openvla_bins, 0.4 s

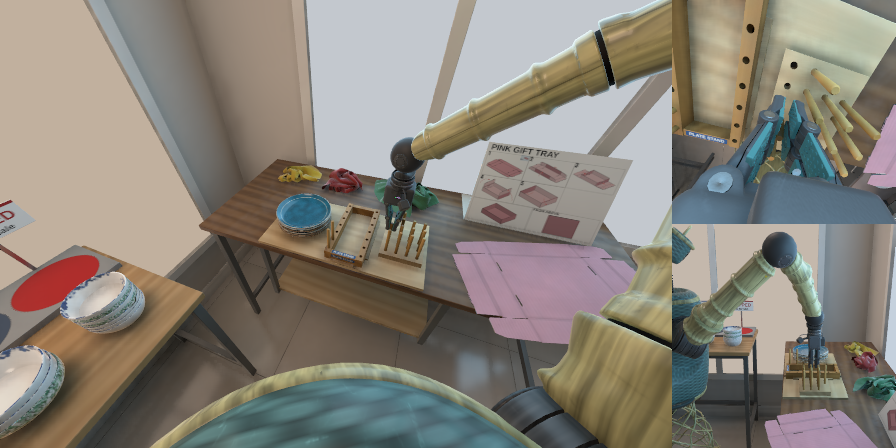R 184 -7 728, 1 73 69, 94 23 -25, 9. Base. Head -11 43. Camera 610, 0 -73 -68

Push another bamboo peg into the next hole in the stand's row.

123 104 107 128 128 128 0 128 128 128 128 128
